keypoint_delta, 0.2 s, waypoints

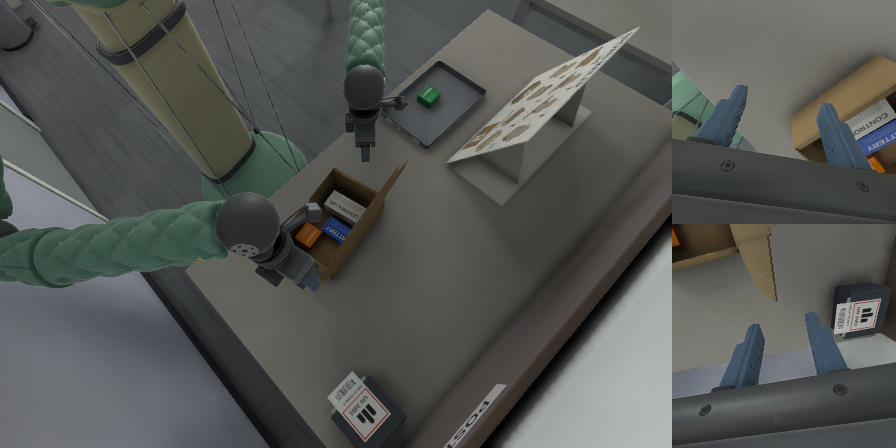R -119 657 156, 21 97 -14, 79 -26 -56, 40. L 4 802 537, 0 100 0, -1 0 -100, 66. Base. Camera 929, -8 93 37, 100 9 0

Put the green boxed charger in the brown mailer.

R500500500 L533501541512501501489500499
